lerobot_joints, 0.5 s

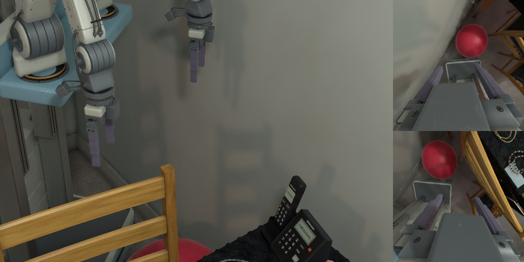R joints 38 15 138 0 27 -38, 505 -361 253, 0 0 -100, 0 -100 0, 80. L joints -22 25 117 0 38 22, 631 44 262, 0 0 -100, 0 -100 0, 80. Torso joints 783. Camera 949 -1368 1085, -18 79 -58, 97 24 3
{"right_j1.pos": 38.0, "right_j2.pos": 15.2, "right_j3.pos": 137.6, "right_j4.pos": 0.0, "right_j5.pos": 27.2, "right_j6.pos": -38.0, "right_grip.pos": 100, "left_j1.pos": -21.9, "left_j2.pos": 25.1, "left_j3.pos": 117.3, "left_j4.pos": 0.0, "left_j5.pos": 37.6, "left_j6.pos": 21.9, "left_grip.pos": 100, "t1.pos": 782.9}

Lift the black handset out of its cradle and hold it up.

{"right_j1.pos": 31.3, "right_j2.pos": 12.7, "right_j3.pos": 131.0, "right_j4.pos": 6.9, "right_j5.pos": 33.7, "right_j6.pos": -42.4, "right_grip.pos": 100, "left_j1.pos": -21.8, "left_j2.pos": 25.1, "left_j3.pos": 117.3, "left_j4.pos": 0.0, "left_j5.pos": 37.7, "left_j6.pos": 21.9, "left_grip.pos": 100, "t1.pos": 782.9}
